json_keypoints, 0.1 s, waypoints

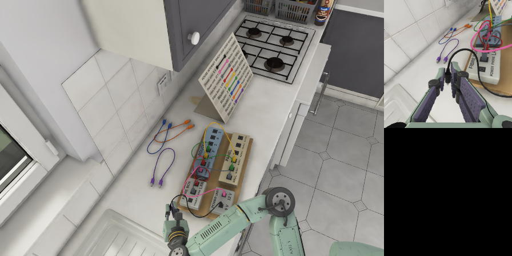R 735 -216 122, 51 -74 -43, -86 -43 -29, 11. Base. Camera 450 153 1197, 25 -56 -79, -94 -33 -6
{"arm": {"points": [673.2, -126.7, 173.9, 748.1, -209.1, 126.7, 721.5, -222.3, 117.8]}, "base": [0.0, 0.0, 0.000]}

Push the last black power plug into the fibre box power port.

{"arm": {"points": [641.5, -136.1, 132.6, 715.1, -228.2, 108.1, 698.4, -238.9, 106.4]}, "base": [0.1, 0.0, 0.000]}
